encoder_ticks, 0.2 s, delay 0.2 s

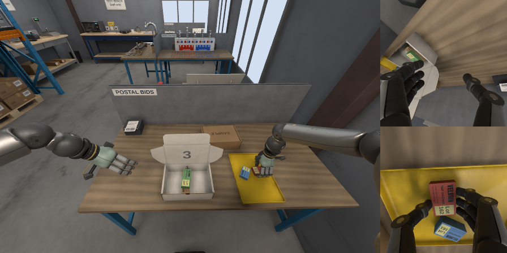R joints 88 48 -124 75 -55 7 -62, 552 -418 29, 0 0 -100, -100 -3 0, 44, tips 0 -31 145, 23 31 147, 0 31 146, -23 31 146. L joints 79 78 -85 120 -57 3 3, 494 281 216, 28 -42 -86, 64 75 -16, 79, tips 0 49 145, 23 -48 146, 0 -48 146, -23 -48 147. Torso joints 810. Base. Camera 139 -2 744, 75 -2 -67, -3 -100 0
3048,2596,633,2903,1426,2130,1341,44,0,-31,145,23,31,147,0,31,146,-23,31,146,2951,2939,1076,3409,1404,2087,2081,79,0,49,145,23,-48,146,0,-48,146,-23,-48,147,810,0,0,2048

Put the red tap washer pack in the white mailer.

3129,2645,661,2998,1355,2124,1365,29,0,-15,140,23,23,145,0,23,145,-23,23,145,2951,2939,1076,3409,1404,2087,2081,80,0,49,145,23,-48,146,0,-47,146,-23,-48,147,810,0,0,2048
